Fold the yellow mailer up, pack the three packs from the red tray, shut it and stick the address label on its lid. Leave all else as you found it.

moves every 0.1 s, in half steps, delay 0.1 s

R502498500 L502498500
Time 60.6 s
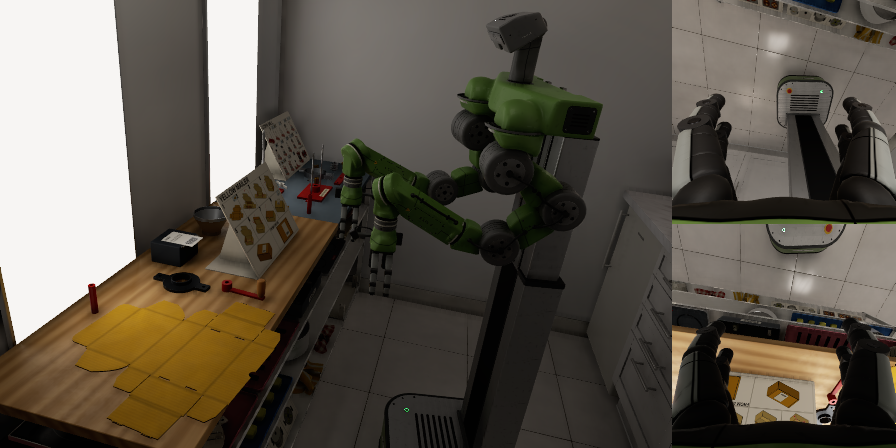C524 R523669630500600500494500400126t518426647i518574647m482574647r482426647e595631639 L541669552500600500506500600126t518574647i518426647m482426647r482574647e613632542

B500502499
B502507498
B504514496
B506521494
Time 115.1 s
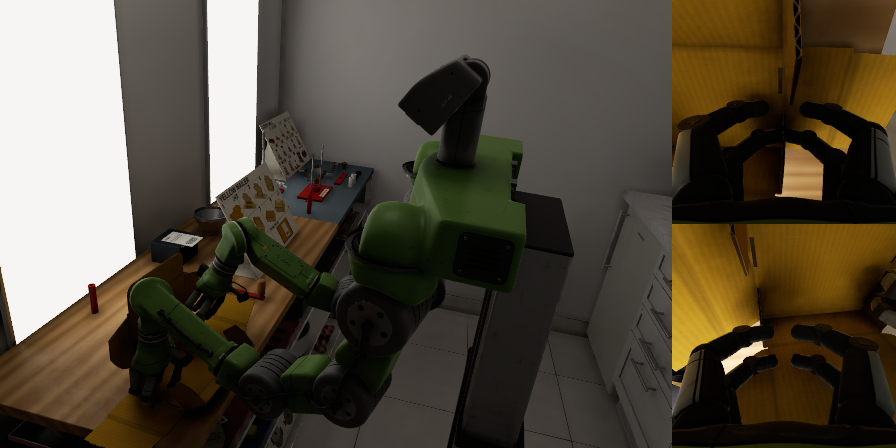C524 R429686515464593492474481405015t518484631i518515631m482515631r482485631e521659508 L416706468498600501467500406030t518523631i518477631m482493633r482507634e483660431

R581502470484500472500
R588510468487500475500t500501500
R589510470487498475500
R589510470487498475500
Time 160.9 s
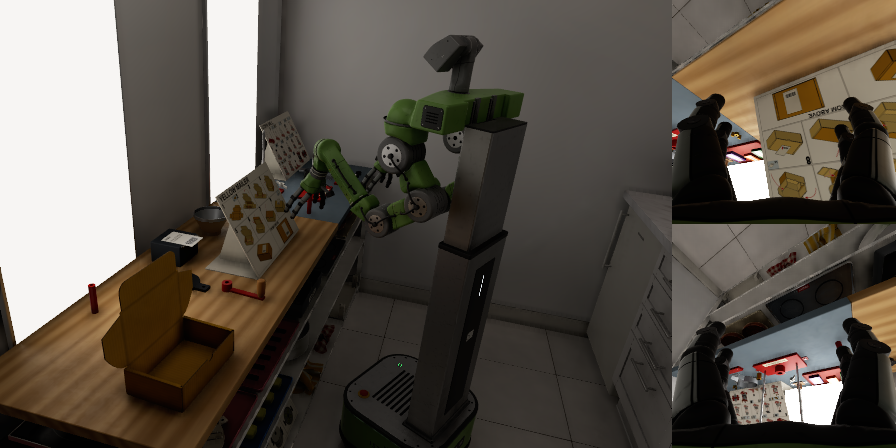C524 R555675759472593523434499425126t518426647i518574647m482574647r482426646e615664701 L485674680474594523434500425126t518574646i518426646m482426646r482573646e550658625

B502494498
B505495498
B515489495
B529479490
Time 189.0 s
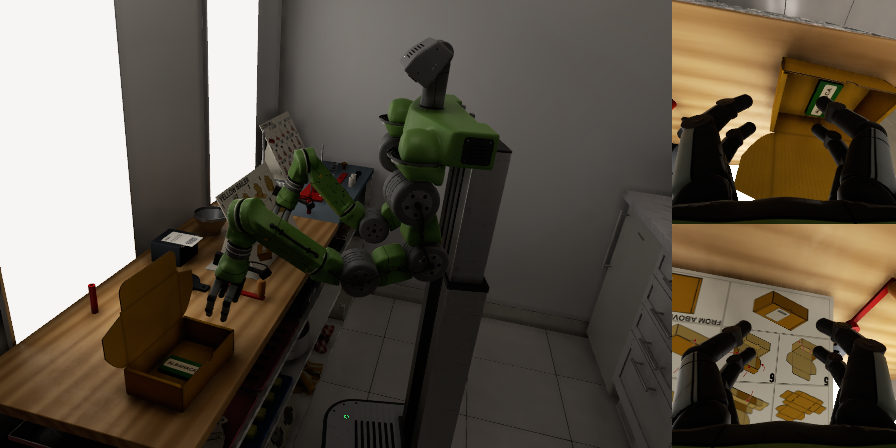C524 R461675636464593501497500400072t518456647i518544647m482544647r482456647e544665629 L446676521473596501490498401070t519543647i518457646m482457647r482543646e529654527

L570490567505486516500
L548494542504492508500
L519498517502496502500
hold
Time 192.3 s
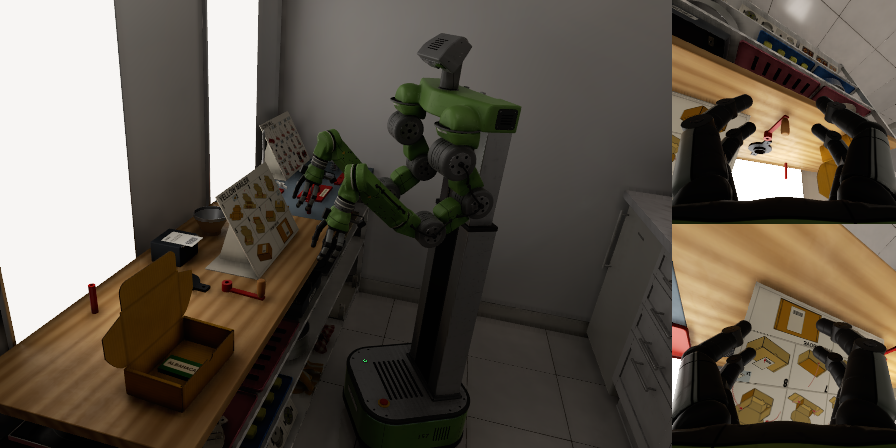C524 R481675700465593491524499403072t518456647i518544647m482544647r482456647e561665713 L503674596467594491524500403070t519543647i518457646m482457647r482543646e584659616

B484462516
B488470513
B491478510
B494486506
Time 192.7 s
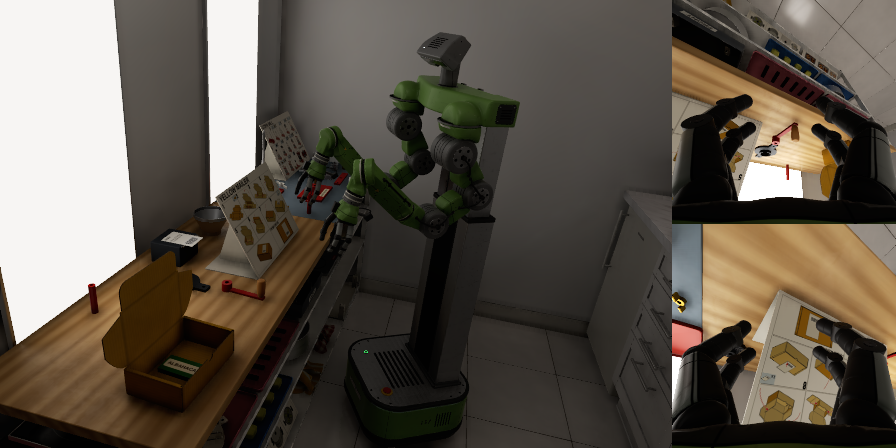C524 R482675710465593489528499404072t518456647i518544647m482544647r482456647e562665728 L510674608467594490528499404070t519543647i518457646m482457647r482543646e590659632

B497493502
B499491503
B498479507
B495464513
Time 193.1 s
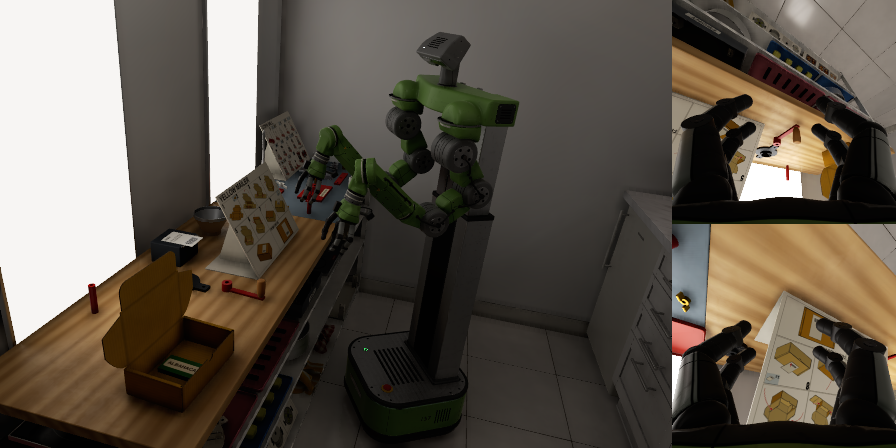C524 R482675712465593489529500404072t518456647i518544647m482544647r482456647e562665733 L511674610468594490529500404070t519543647i518457646m482457647r482543646e591659637

B494452516
B493445519
B493442520
B493444519
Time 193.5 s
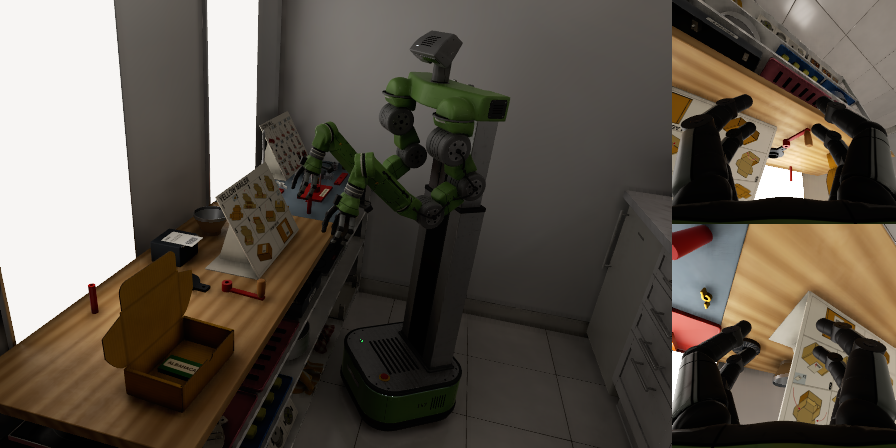C524 R477675730466593487534499406072t518456647i518544647m482544647r482456647e556665754 L511674629468594488534499406070t519543647i518457646m482457647r482543646e590659660

B495450517
B496461514
B497474509
hold
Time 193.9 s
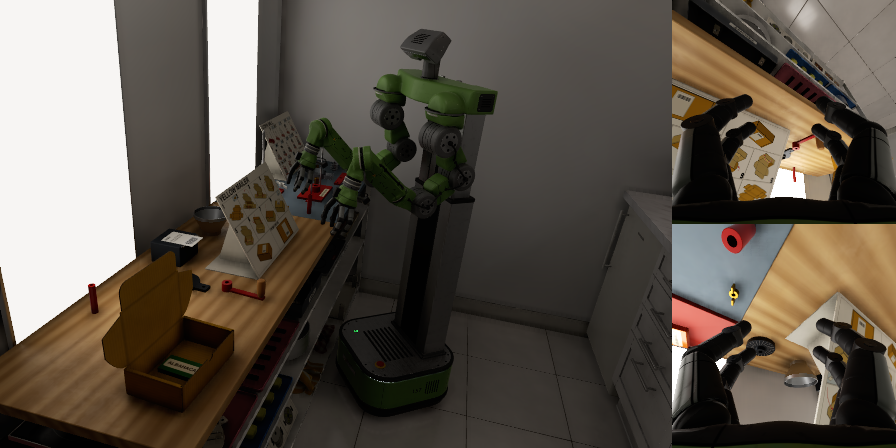C524 R472675740467593486538499408072t518456647i518544647m482544647r482456647e551665766 L510674641469594486538499408070t519543647i518457646m482457647r482543646e588659674

hold
hold
hold
hold
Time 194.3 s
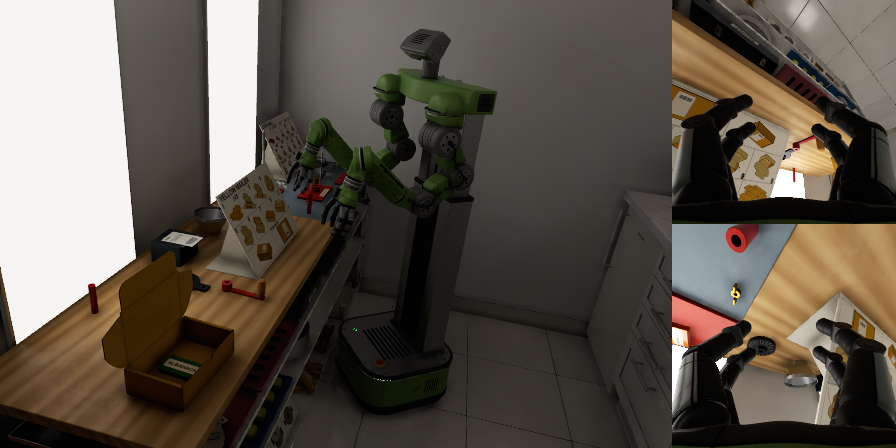C524 R472675740467593486538500408072t518456647i518544647m482544647r482456647e550665769 L511674641469594487538500408070t519543647i518457646m482457647r482543646e588659676

hold
hold
hold
hold
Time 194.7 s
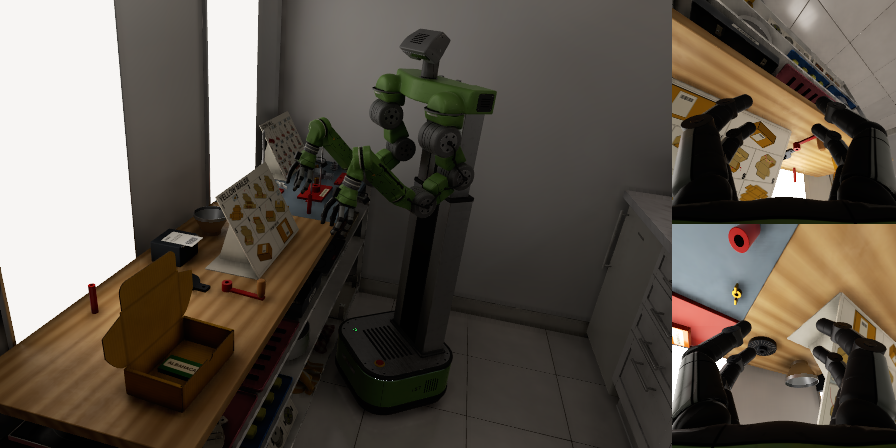C524 R472675741467593486538500408072t518456647i518544647m482544647r482456647e550665769 L510674642469594487538500408070t519543647i518457646m482457647r482543646e588659676

hold
E492498
E469492
E435484
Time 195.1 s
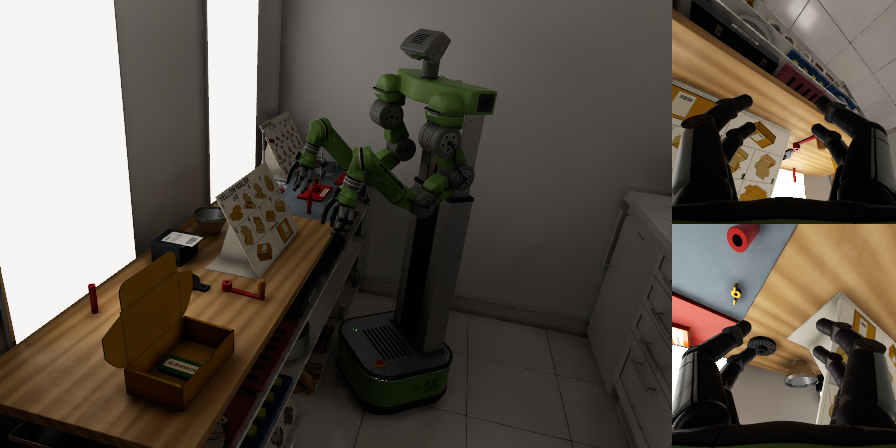C524 R472675740467593486538500408072t518456647i518544647m482544647r482456647e550665769 L510674642469594487538500408070t519543647i518457646m482457647r482543646e588659676

E403475
E381470
E378469
E393473
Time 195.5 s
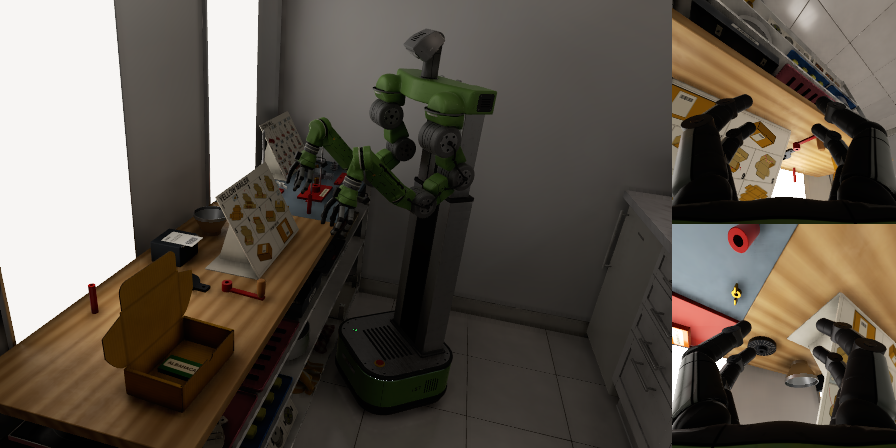C524 R472675740467593486538500408072t518456647i518544647m482544647r482456647e550665769 L510674642469594487538500408070t519543647i518457646m482457647r482543646e588659676

E424481
hold
hold
hold
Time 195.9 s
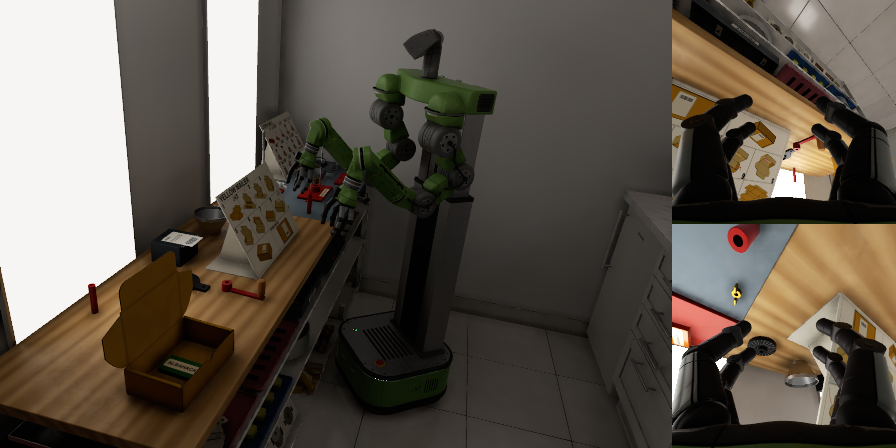C524 R472675740467593486538500408072t518456647i518544647m482544647r482456647e550665769 L510674642469594487538500408070t519543647i518457646m482457647r482543646e588659676

hold
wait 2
R496500506500502500500
R468502530501508496500t500504500i500496500m500496500r500505500
R440506557501516491500
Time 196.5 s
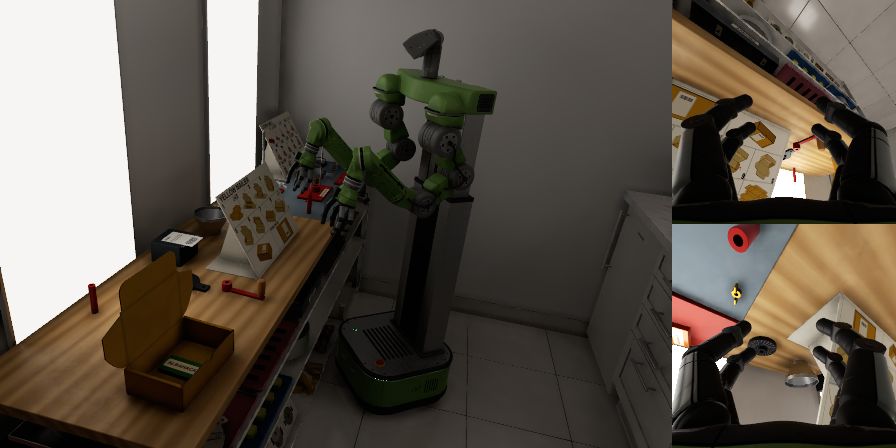C524 R472675741467593486538500407072t518456647i518544647m482544647r482456647e550665769 L510674642469594487538500408070t519543647i518457646m482457647r482543646e588659676

R422506574500520489500t500504500m500496500r500504500
R419506577502522489500t500506499i500492499m500491499r500508499
R419506577502522489500t500501500i500499500m500499500r500501500
R421506577502522489500r500499500
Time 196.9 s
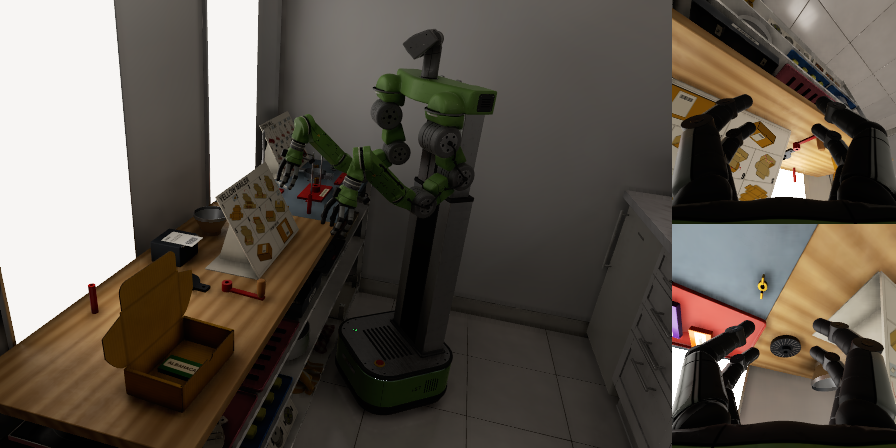C524 R457677754473596490526498403062t518461647i518539647m482539647r482462647e537661769 L510674642469594487538500408070t519543647i518457646m482457647r482543646e588659676

R421506577503522490500i500502500
R421506577503520490500
R420506575501520491500
R418506575501522491500
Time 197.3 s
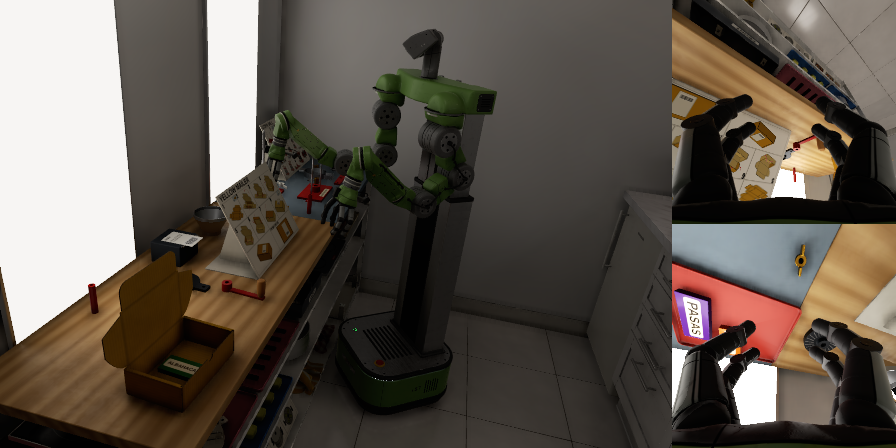C524 R441679769480598495511497401062t518461647i518539647m482539647r482461647e520655772 L510674642469594487538500408070t519543647i518457646m482457647r482543646e588659676

R418506575503522490500
R420506575503522490500
R420508575503522490500
R426516573504520492500
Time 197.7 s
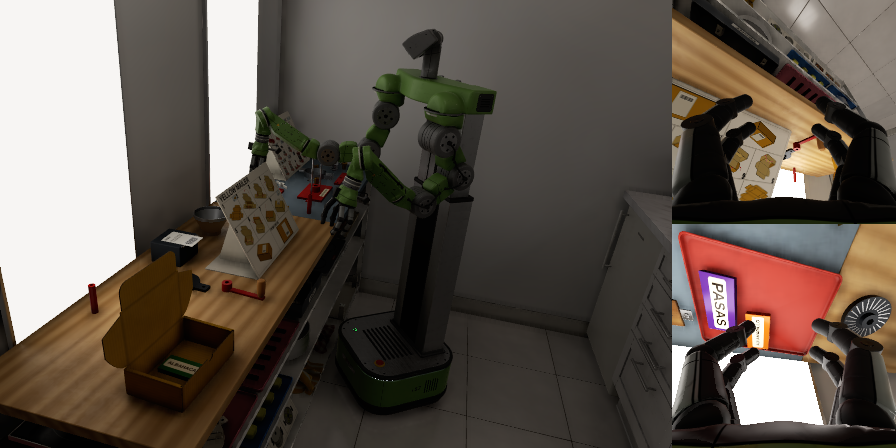C524 R422681787490599499494498400062t518461647i518539647m482539647r482461647e498644780 L510674642469594487538500408070t519543647i518457646m482457647r482543646e588659676

R445544553502518495500
R466570531501514497500
R488556513
hold
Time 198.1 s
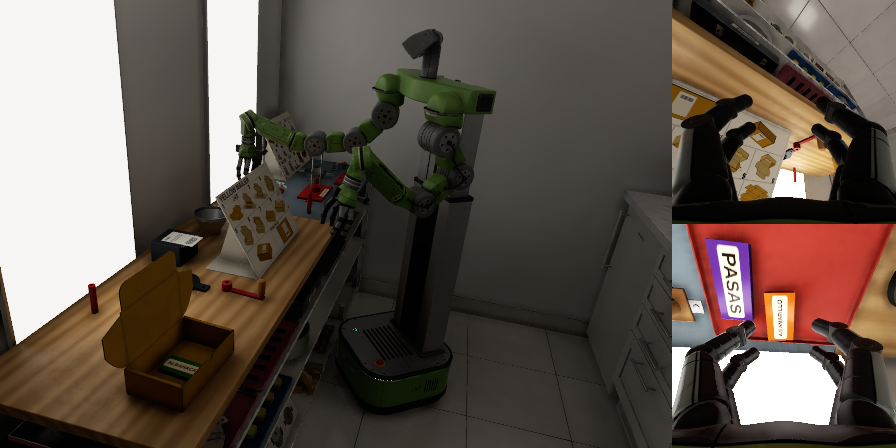C524 R412691797496600500483500401062t518461647i518539647m482539647r482461647e490641784 L510674642469594487538500408070t519543647i518457646m482457647r482543646e588659676

hold
hold
hold
hold
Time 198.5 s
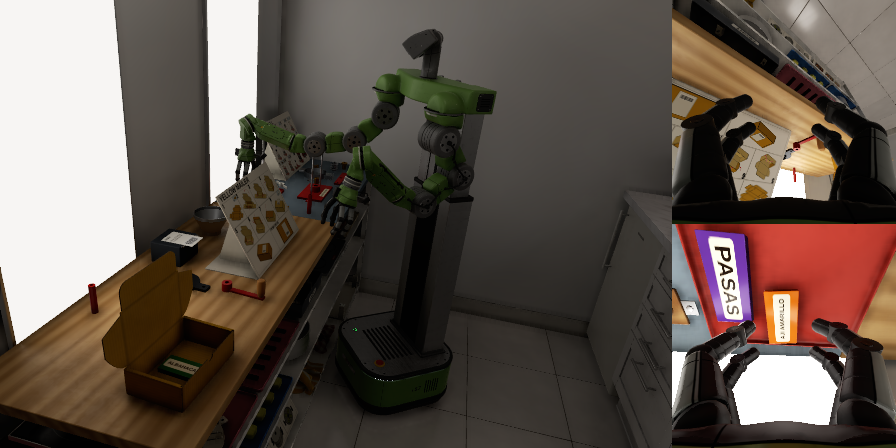C524 R412692797495600501483500401062t518461647i518539647m482539647r482461647e490642784 L510674642469594487538500408070t519543647i518457646m482457647r482543646e588659677

hold
R503498497
hold
hold
